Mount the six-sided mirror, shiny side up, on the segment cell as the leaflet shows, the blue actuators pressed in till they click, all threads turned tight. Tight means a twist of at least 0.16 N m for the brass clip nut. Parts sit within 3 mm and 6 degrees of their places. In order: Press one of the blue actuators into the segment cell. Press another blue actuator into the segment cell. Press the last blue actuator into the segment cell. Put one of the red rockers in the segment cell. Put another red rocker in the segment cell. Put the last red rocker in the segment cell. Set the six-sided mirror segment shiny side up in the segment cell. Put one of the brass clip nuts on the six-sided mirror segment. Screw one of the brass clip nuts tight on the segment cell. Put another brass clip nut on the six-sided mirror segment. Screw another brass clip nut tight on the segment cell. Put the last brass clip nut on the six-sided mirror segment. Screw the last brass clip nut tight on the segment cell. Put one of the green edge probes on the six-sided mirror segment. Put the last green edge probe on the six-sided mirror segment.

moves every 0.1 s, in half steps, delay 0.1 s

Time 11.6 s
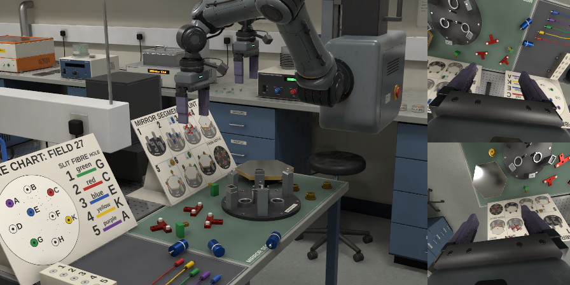C516 R526584731500600500448500414094e603494754 L484594636500600500448500414094e537512583

hold
R500498500 L500498500
R500490500e500490500 L500490500e500490500
R500480500e500478500 L500480500e500478500
R500470500e500470500 L498470500e500470500
R500464500e500464500 L500464500e500464500
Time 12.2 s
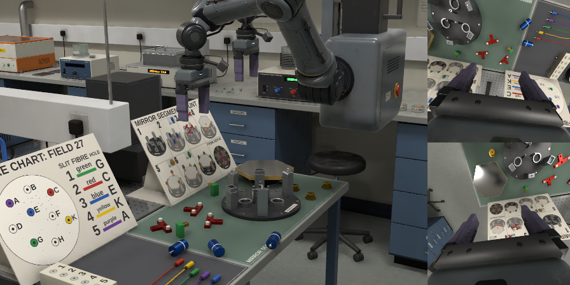C516 R526582731500600500448500414094e603491754 L484591636500600500448500414094e537509583

R500454500e502458500 L500454500e502458500
R500448500e504456499 L500446500e503454503
R500452500e502458499 L500452500e501456502
R500460500e500460500 L500460500e500460500
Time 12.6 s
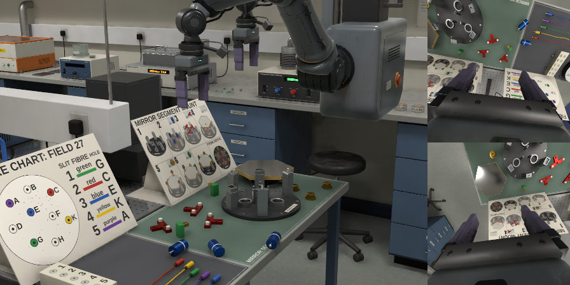C516 R526574731500600500448500414094e604483754 L484583636500600500448500414094e538500583

R500462500e498460500 L500462500e498460500
R500460500e498458500 L500460500e500458500
R500458500e500458500 L500458500e500458500
R500458500e500458500 L500458500e500458500
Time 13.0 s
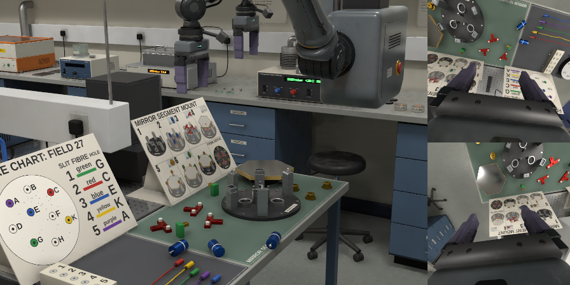C516 R526564731500600500448500414094e604473754 L484573636500600500448500414094e538491583

R500460500e500458500 L500460500e500460500
R500460500e500460500 L500460500e500460500
R500460500e500460500 L500460500e500460500
R500458500e500460500 L500458500e500460500
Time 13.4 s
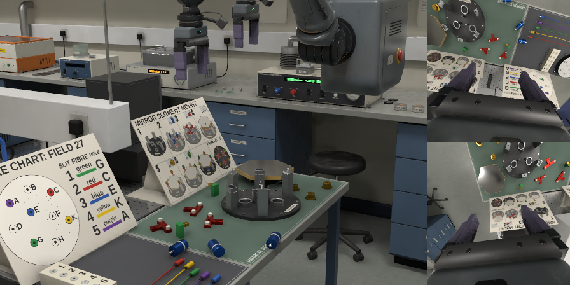C516 R526554731500600500448500414094e604464753 L484563636500600500448500414094e538482583

R500460500e500460500 L500462500e500460500
R500460500e500460500 L500462500e500460500
R500460500e500460500 L500460500e500460500
R500460500e500460500 L500458500e500460500
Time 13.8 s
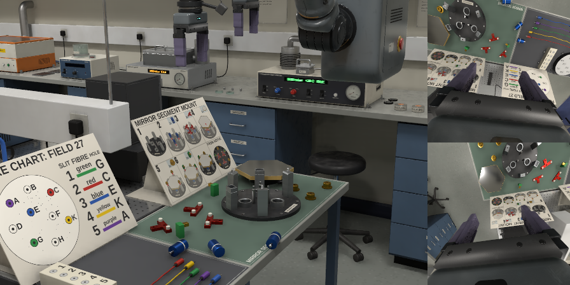C516 R526545731500600500448500414094e604455753 L484554636500600500448500414094e538473583

R500462500e500460500 L500460500e500460500
R500460500e500460500 L500460500e500460500
R500460500e500460500 L500462500e500460500
R500462500e500460500 L500462500e498460500
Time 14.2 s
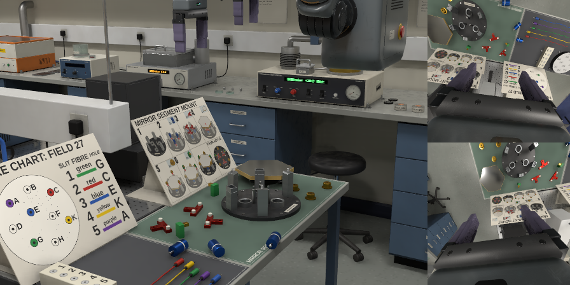C516 R526536731500600500448500414094e604447753 L484545636500600500448500414094e538464583

R500460500e500460500 L500460500e500460500
R500462500e498460501 L500462500e498462500
R500470500e495462503 L500470500e497464497
R500480500e495470503 L500480500e495472497
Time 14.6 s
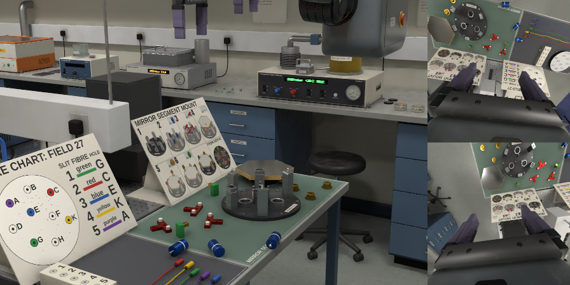C516 R526527731500600500448500414094e604438754 L484537636500600500448500414094e538456583

R500490500 L500490500
hold
hold
hold
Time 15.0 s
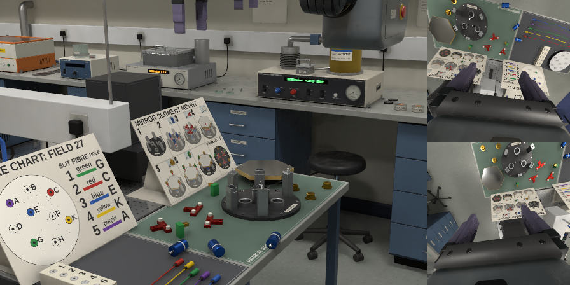C516 R526525731500600500448500414094e603434754 L484534636500600500448500414094e537452583

hold
hold
B499504500
B496516499
